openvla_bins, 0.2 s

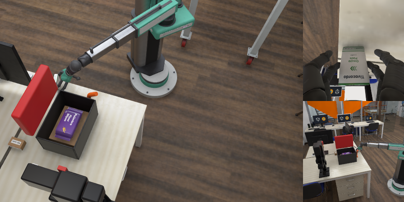R -633 -130 2100, -61 38 69, 0 88 -48, 104, tips 18 -60 147, 18 60 147, -18 42 149, -18 -42 149. Camera 1870, 7 -48 -87

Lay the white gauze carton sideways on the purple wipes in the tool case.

129 122 117 128 128 128 210 128 128 128 128 128 128 128 128 128 128 128 128
